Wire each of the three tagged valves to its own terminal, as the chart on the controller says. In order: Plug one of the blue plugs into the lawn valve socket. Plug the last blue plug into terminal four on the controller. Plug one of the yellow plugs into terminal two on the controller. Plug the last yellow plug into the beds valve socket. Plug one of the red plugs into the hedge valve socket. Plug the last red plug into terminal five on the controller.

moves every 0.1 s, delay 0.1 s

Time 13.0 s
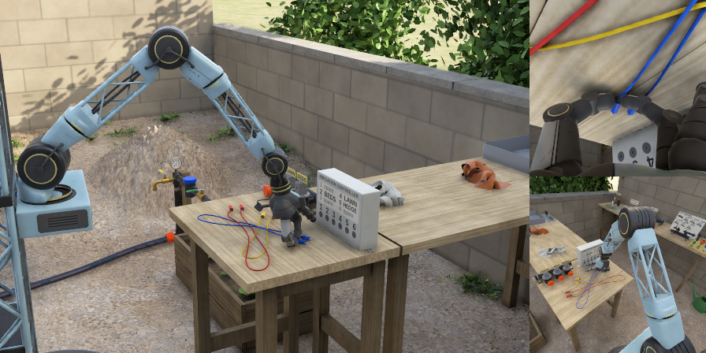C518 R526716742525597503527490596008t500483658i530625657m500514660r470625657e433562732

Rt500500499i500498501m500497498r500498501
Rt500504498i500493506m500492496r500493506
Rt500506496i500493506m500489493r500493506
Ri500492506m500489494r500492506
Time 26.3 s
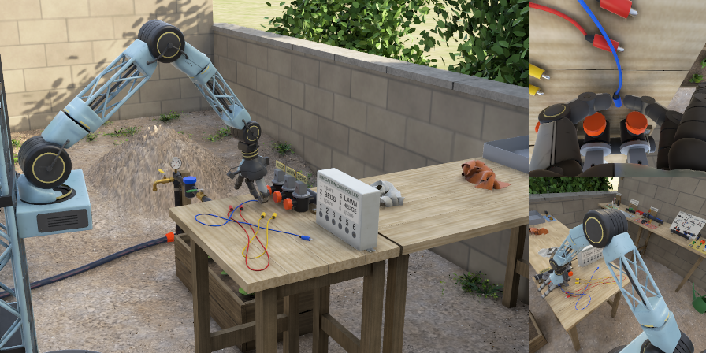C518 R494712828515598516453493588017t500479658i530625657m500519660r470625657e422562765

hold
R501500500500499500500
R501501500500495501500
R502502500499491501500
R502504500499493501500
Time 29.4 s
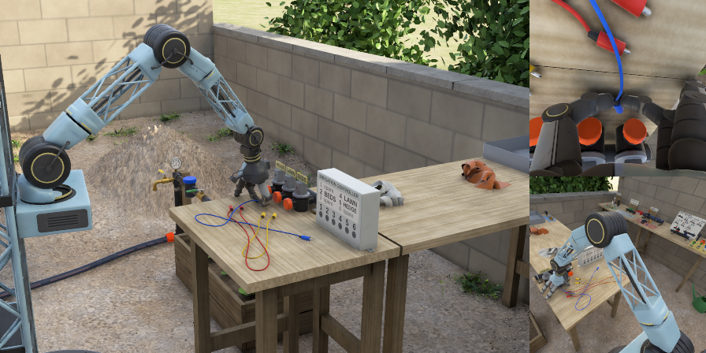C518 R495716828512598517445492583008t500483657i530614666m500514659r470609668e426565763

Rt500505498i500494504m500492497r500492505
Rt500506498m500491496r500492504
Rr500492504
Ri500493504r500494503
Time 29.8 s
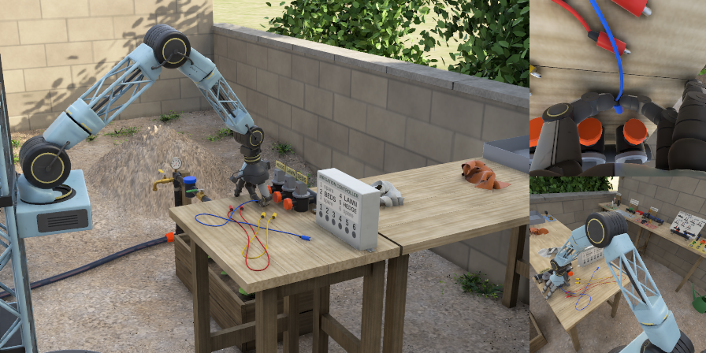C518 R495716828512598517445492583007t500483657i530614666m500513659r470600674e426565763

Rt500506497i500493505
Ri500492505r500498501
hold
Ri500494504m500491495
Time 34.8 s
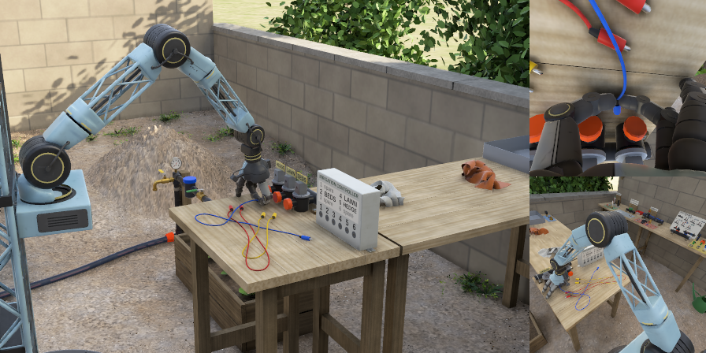C518 R495715828512598517445492583003t500485658i530606671m500512660r470599675e426565762

R511473494507503509500i500496502m500491495r500498501
R516467490510504512500e516500459
R518465490512505515500i500498501e518505457
R518471491513505515500
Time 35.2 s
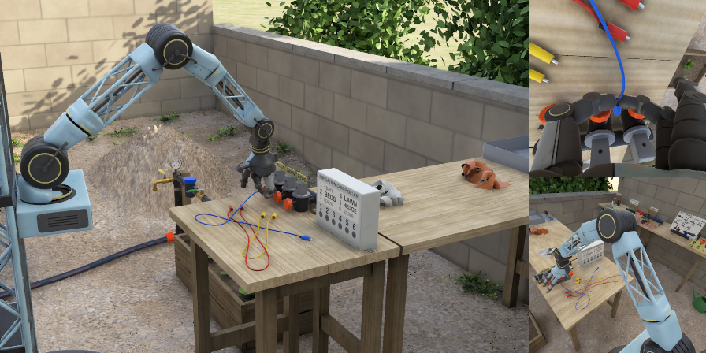C518 R499707826504597523449483584003t500486657i530599675m500511660r470596676e430563751

R517480490513505514500
R512490493510504510500
R507499497506502506500
R503503499
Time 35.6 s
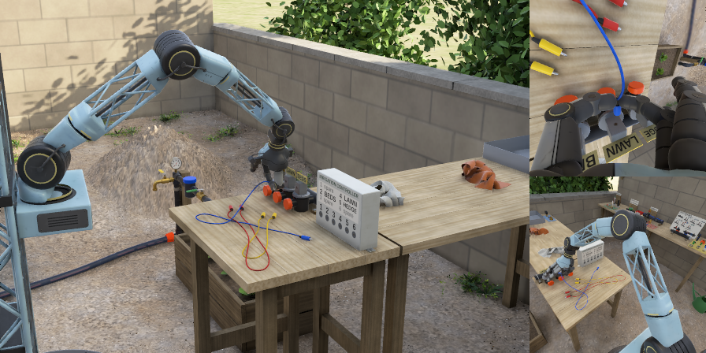C518 R505696823487591540462458582002t500486657i530598675m500511660r470595676e438568736

hold
hold
hold
R497497501
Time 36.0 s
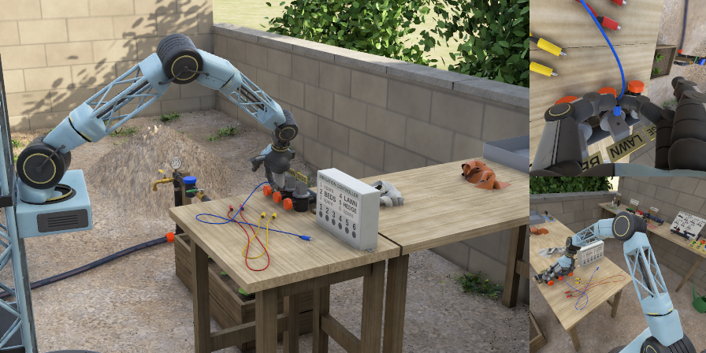C518 R506696822485589542463455582002t500486657i530598675m500511660r470595676e440570734

R492495503499500499500
R485503506496498493500
R479516508492496488500
R478527508490495485500
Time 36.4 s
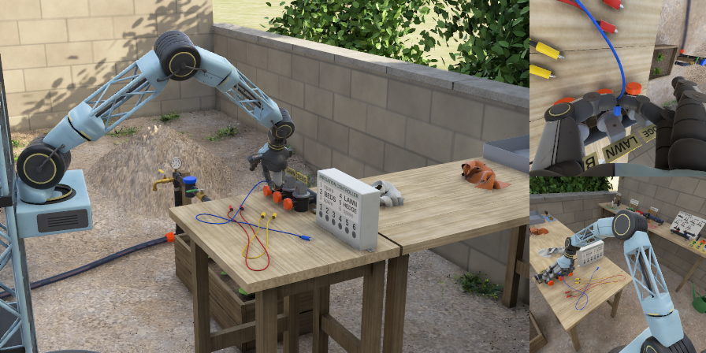C518 R504695823486590541463457582002t500486657i530598675m500511660r470595676e437567736

R480533506490495484500
R486532504492496487500
R491528503495498491500
R496521501498499495500
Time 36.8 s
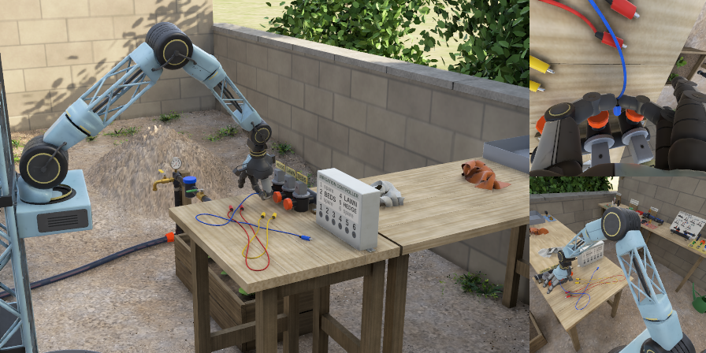C518 R495709826505596528449478583002t500486657i530598675m500511660r470595676e430563750

R498514499
hold
R500501500
hold
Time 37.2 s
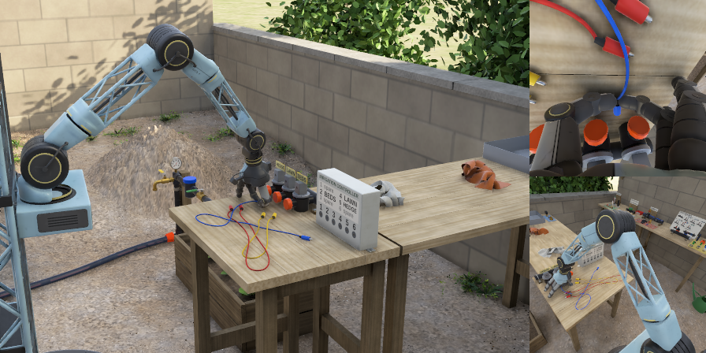C518 R495715826509596526447482583002t500486657i530598675m500511660r470595676e430565753

hold
Ri500499500
R500500500t500503498i500506496m500495497r500508496
Rt500497500i500516490m500502499r500517491
Rt500494500i500517490m500507500r500522487
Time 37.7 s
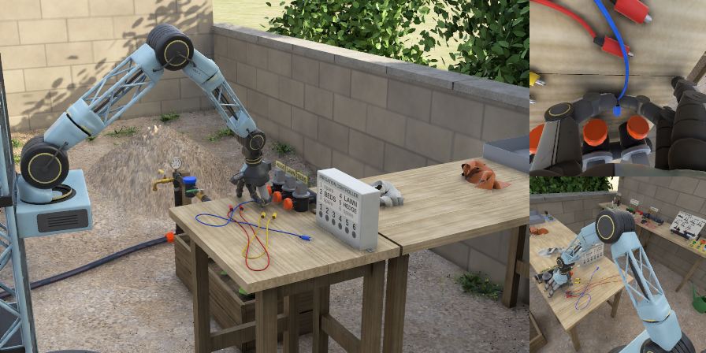C518 R494715826509596526447482583003t500486657i530598675m500511660r470596676e430565753

Rt500493500i500516489m500507500r500519487
Rt500495501i500513490m500506501r500514489
Ri500511491r500509492
Rt500499500i500507495m500501500r500505496
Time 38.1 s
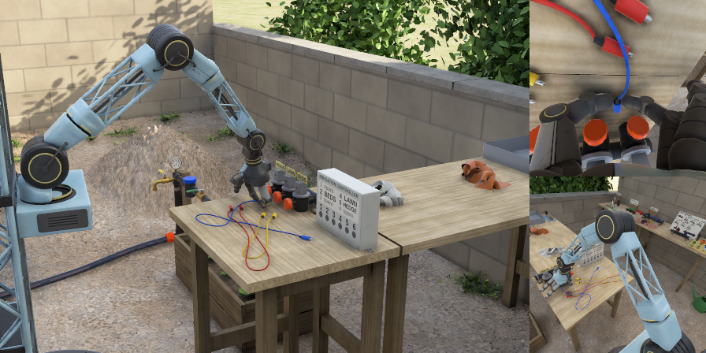C518 R495715826509596526447482583015t500480657i530618662m500518660r470620661e430565753

hold
hold
hold
hold
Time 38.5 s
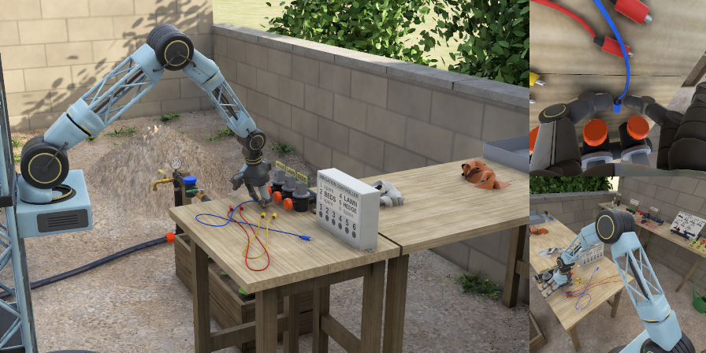C518 R495715826509596526447482583017t500479657i530625657m500519660r470625657e430565753

R500499500499500500500
R500495501494500497500
R499491501491500495500
R498492502493500496500
R500497499497500498500
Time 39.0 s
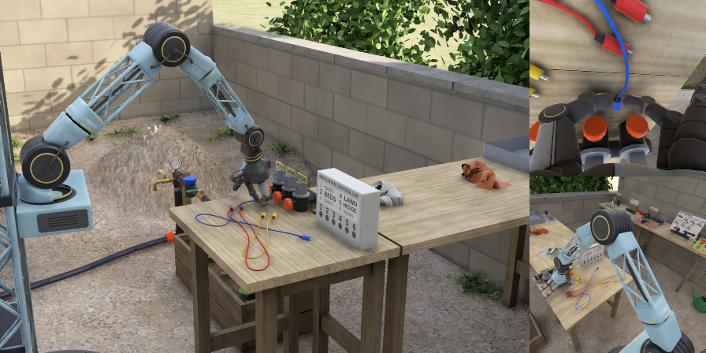C518 R495714826511597522447488584017t500479657i530625657m500519660r470625657e425562760

hold
hold
hold
hold
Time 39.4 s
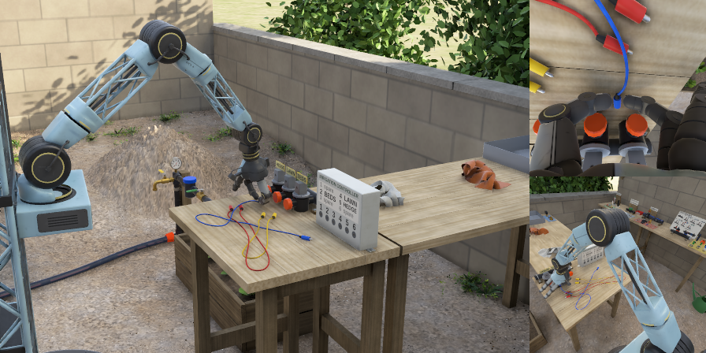C518 R494713826514598517447493584017t500479657i530625657m500519660r470625657e423562762

R501500501
R502500503499500500500
R502501503499499500500
R501503502
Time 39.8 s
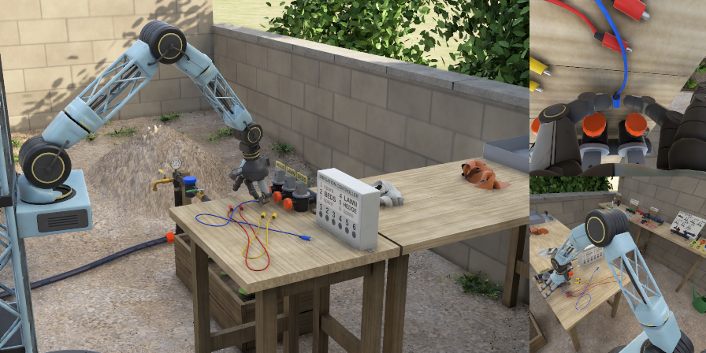C518 R495713827514598517446493584017t500479657i530625657m500519660r470625657e423562763

R500505499
R500506499
R500506500
R500506500
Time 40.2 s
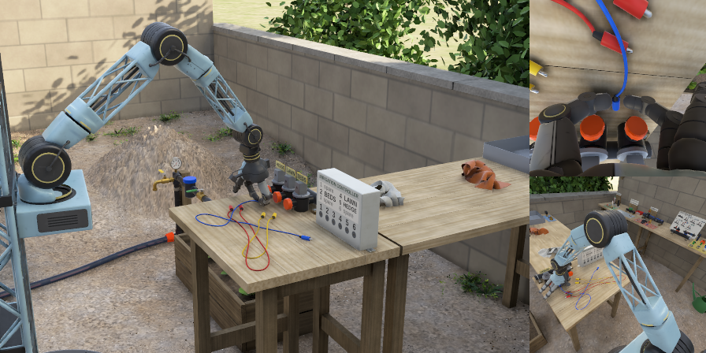C518 R495715827514598517446493584017t500479657i530625657m500519660r470625657e424563764

R500506500
R500506500
R500500500t500500501
hold
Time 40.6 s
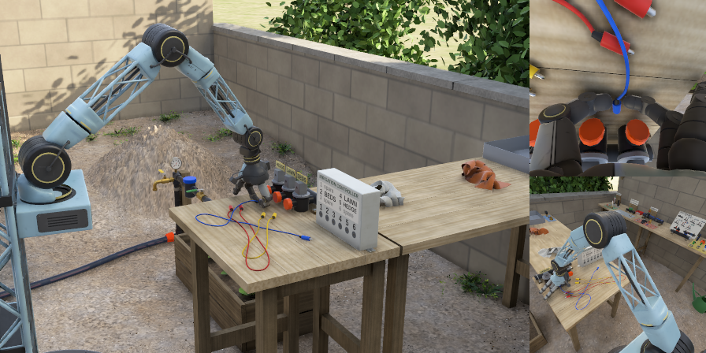C518 R495717827514598516446494584016t500480656i530625657m500519660r470625657e425564765

hold
Rt500500501
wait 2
Rt500500501m500499500
R500501500t500504500m500496500
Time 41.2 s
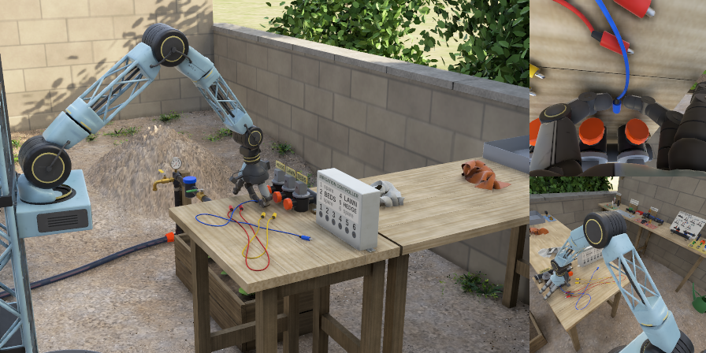C518 R495716827514598516446493584016t500480658i530625657m500519660r470625657e425564764

Rm500495500
Rt500504500m500495500
Rt500499500m500499500
Rt500500499i500499501m500497498r500499501
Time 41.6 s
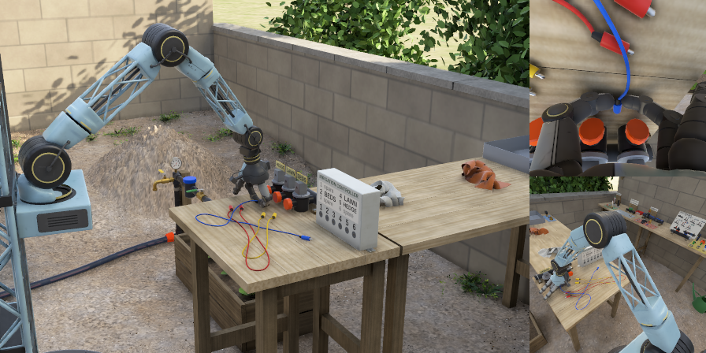C518 R495717827514598516446494584010t500482658i530625657m500516660r470625657e425564764

Rt500503498i500495504m500493496r500495504
Rt500505498i500492507m500491495r500491508
Ri500492506
Rt500504499i500492506m500495498r500492506
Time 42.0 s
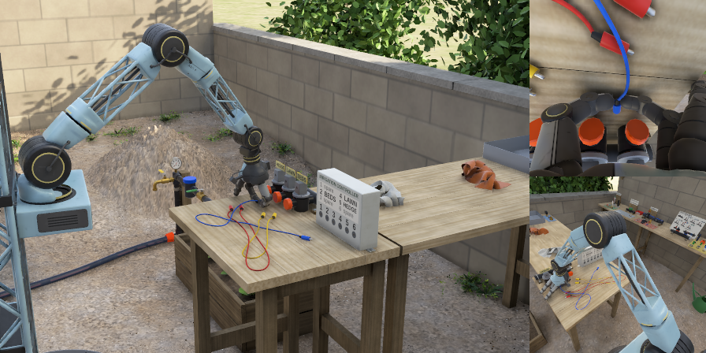C518 R495717827514598516446493584008t500482657i530619662m500514659r470619662e425564765

Rt500502500i500492506m500497499r500492506
R500501499i500492506r500493505
Rt500503499m500495498r500493505
Ri500492505m500494497r500496503
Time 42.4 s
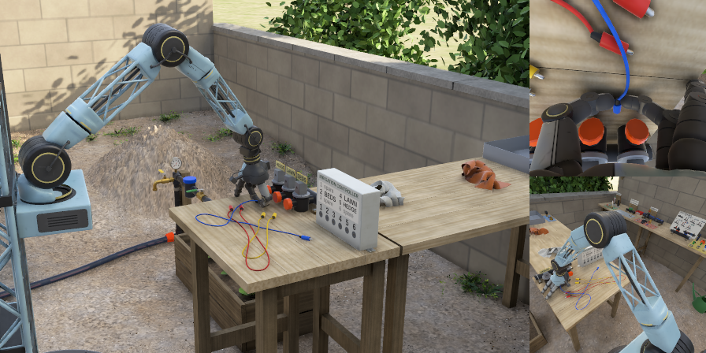C518 R495717827513598517446493584009t500483657i530615665m500515660r470611668e425564764

Rt500504498i500492505m500493496r500497502
Rt500505498i500492505m500492496r500500499
Ri500492505m500491496r500501499
R500500500500500500500r500499500
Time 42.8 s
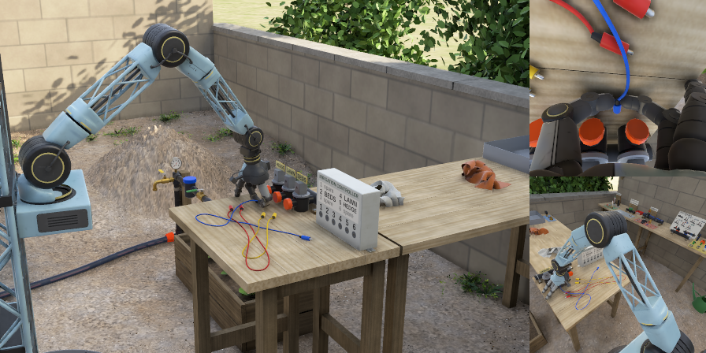C518 R495717827513598517446492584008t500483657i530613666m500514659r470606671e426564763

Rt500505498i500492505r500494503
Ri500492505
Rt500506497i500492505r500494503
Rt500505498i500494504m500492496r500496502
